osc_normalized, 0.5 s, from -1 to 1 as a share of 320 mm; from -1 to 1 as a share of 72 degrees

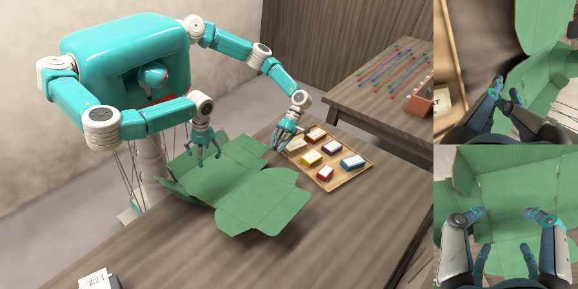R 411 2 951, 1 1 -100, 80 60 2, 81, tips 0 -49 124, 46 0 124, 0 46 124, -48 0 125. L 512 307 855, 7 -69 -72, 55 -58 60, 0, tips 0 -21 113, 16 0 130, 0 -25 131, -18 0 130. Base. Camera 992 -467 1676, -55 50 -67, 69 73 -2

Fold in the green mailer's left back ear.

[0.024, 0.084, -0.347, -0.009, 0.011, 0.009, -0.57, 0.000, -0.023, -0.002, 0.037, 0.000, 0.000, 0.000, 0.036, 0.000, -0.031, 0.000, -0.004, 0.001, 0.001, 0.001, -0.002, 0.001, 0.003, 1.00, 0.000, 0.010, 0.007, -0.004, 0.000, 0.000, 0.000, 0.000, 0.000, 0.000, 0.000, 0.000, 0.000, 0.000, 0.000]
